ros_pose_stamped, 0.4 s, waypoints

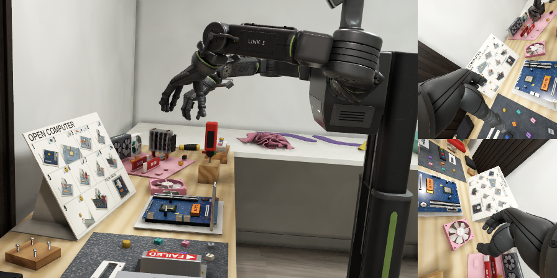R 511 -202 258, 8 -5 -100, 76 65 3, 28, tips 13 19 104, 20 60 105, 5 60 105, -8 34 56, -18 33 50. L 494 294 351, 0 0 -100, -87 50 0, 81, tips 13 10 103, 18 -89 104, 3 -90 105, -11 -90 102, -24 -88 86. Base. Camera 396 1415 513, 3 -98 -20, -100 -5 6
right_pose: {position: {x: 0.5106, y: -0.2021, z: 0.2585}, orientation: {x: 0.419, y: 0.907, z: -0.007, w: 0.048}}
right_gripper: {position: 0.0282}
right_thumb: {thumb_x: 0.0126, thumb_y: 0.0189, thumb_z: 0.1042}
right_index: {index_x: 0.0198, index_y: 0.0598, index_z: 0.1051}
right_middle: {middle_x: 0.0052, middle_y: 0.0597, middle_z: 0.1053}
right_ring: {ring_x: -0.0083, ring_y: 0.0341, ring_z: 0.0557}
right_little: {little_x: -0.0182, little_y: 0.0326, little_z: 0.0503}
left_pose: {position: {x: 0.4936, y: 0.2944, z: 0.3511}, orientation: {x: 0.500, y: -0.866, z: 0.002, w: 0.000}}
left_gripper: {position: 0.0806}
left_thumb: {thumb_x: 0.0127, thumb_y: 0.0104, thumb_z: 0.1033}
left_index: {index_x: 0.0177, index_y: -0.0891, index_z: 0.1042}
left_middle: {middle_x: 0.0033, middle_y: -0.0896, middle_z: 0.1052}
left_ring: {ring_x: -0.0105, ring_y: -0.0901, ring_z: 0.1021}
left_little: {little_x: -0.0237, little_y: -0.0879, little_z: 0.0857}
base: {forward: 0.0000, left: 0.0000, turn_left: 0.000}

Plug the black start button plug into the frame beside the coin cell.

right_pose: {position: {x: 0.5378, y: -0.3848, z: 0.2590}, orientation: {x: 0.624, y: 0.781, z: -0.012, w: 0.019}}
right_gripper: {position: 0.0284}
right_thumb: {thumb_x: 0.0128, thumb_y: 0.0187, thumb_z: 0.1042}
right_index: {index_x: 0.0198, index_y: 0.0600, index_z: 0.1053}
right_middle: {middle_x: 0.0052, middle_y: 0.0601, middle_z: 0.1053}
right_ring: {ring_x: -0.0086, ring_y: 0.0336, ring_z: 0.0561}
right_little: {little_x: -0.0180, little_y: 0.0326, little_z: 0.0503}
left_pose: {position: {x: 0.4936, y: 0.2942, z: 0.3510}, orientation: {x: 0.500, y: -0.866, z: 0.002, w: 0.001}}
base: {forward: 0.0002, left: 0.0001, turn_left: 0.000}
